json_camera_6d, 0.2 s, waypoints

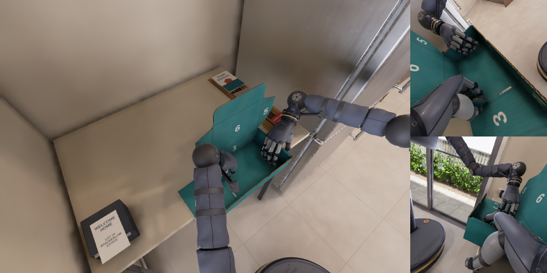R 285 78 755, 5 90 43, -76 31 -57, 84, tips 15 -2 124, 21 98 126, 4 96 125, -14 92 122, -29 105 102. L 62 143 716, -15 63 76, -77 41 -49, 0, tips 6 -36 123, 24 -49 121, 4 -49 119, -13 -111 121, -28 -104 103. Base. Camera 1474, -2 -61 -79
{"right": {"position": [0.285, 0.078, 0.755], "rotation": [0.646, 0.300, -0.702, -0.762, 0.314, -0.566], "gripper": 0.084, "thumb": [0.015, -0.002, 0.124], "index": [0.021, 0.098, 0.126], "middle": [0.004, 0.096, 0.125], "ring": [-0.014, 0.092, 0.122], "little": [-0.029, 0.105, 0.102]}, "left": {"position": [0.062, 0.143, 0.716], "rotation": [0.618, 0.665, -0.420, -0.771, 0.408, -0.489], "gripper": 0.000, "thumb": [0.006, -0.036, 0.123], "index": [0.024, -0.049, 0.121], "middle": [0.004, -0.049, 0.119], "ring": [-0.013, -0.111, 0.121], "little": [-0.028, -0.104, 0.103]}, "base": [0.000, 0.000, 0.000]}

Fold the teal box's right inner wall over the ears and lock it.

{"right": {"position": [0.283, 0.076, 0.745], "rotation": [0.618, 0.283, -0.734, -0.782, 0.315, -0.537], "gripper": 0.087, "thumb": [0.015, -0.004, 0.125], "index": [0.021, 0.098, 0.125], "middle": [0.004, 0.098, 0.126], "ring": [-0.014, 0.096, 0.122], "little": [-0.026, 0.106, 0.101]}, "left": {"position": [0.062, 0.142, 0.718], "rotation": [0.615, 0.666, -0.422, -0.773, 0.405, -0.487], "gripper": 0.000, "thumb": [0.009, -0.054, 0.117], "index": [0.023, -0.045, 0.119], "middle": [0.005, -0.045, 0.116], "ring": [-0.013, -0.112, 0.121], "little": [-0.028, -0.105, 0.102]}, "base": [0.000, 0.000, -0.001]}
